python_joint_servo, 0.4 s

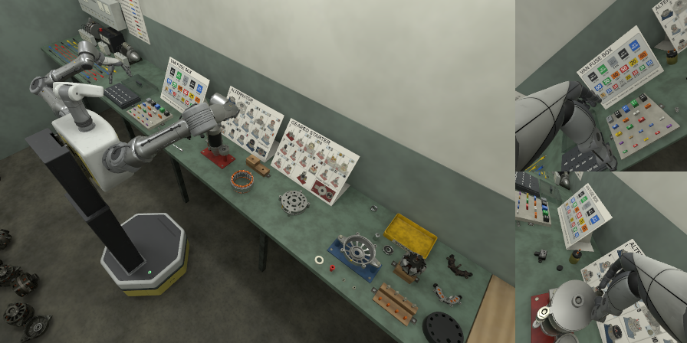R joints 125 69 -138 102 -34 23 148, 622 -196 230, 0 0 -100, 71 70 0, 8, tips 17 34 122, 19 68 124, 7 48 76, -11 43 69. L joints -10 85 44 138 87 -89 42, 432 457 305, 0 0 -100, -100 0 0, 104, tips 9 10 133, 25 -112 135, 6 -113 135, -11 -113 131. Torso joints 702. Base. Camera -165 -1180 1254, 49 43 -76, 68 -74 2
right.servo_j([2.173, 1.202, -2.414, 1.779, -0.593, 0.401, 2.582])
right.gripper.move(0.008)
right.move_thumb(0.017, 0.034, 0.122)
right.move_index(0.019, 0.068, 0.124)
right.move_middle(0.007, 0.048, 0.076)
right.move_ring(-0.011, 0.043, 0.069)
left.servo_j([-0.166, 1.490, 0.759, 2.404, 1.517, -1.554, 0.740])
left.gripper.move(0.104)
left.move_thumb(0.009, 0.010, 0.133)
left.move_index(0.025, -0.112, 0.135)
left.move_middle(0.006, -0.113, 0.135)
left.move_ring(-0.011, -0.113, 0.131)
torso.move(0.702)
base.move(0.000, 0.000, 0.000)

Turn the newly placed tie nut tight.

right.servo_j([2.110, 1.223, -2.329, 1.747, -0.569, 0.476, 2.460])
right.move_index(0.018, 0.069, 0.123)
right.move_middle(0.007, 0.047, 0.079)
right.move_ring(-0.011, 0.043, 0.071)
left.servo_j([-0.166, 1.491, 0.758, 2.404, 1.517, -1.553, 0.741])
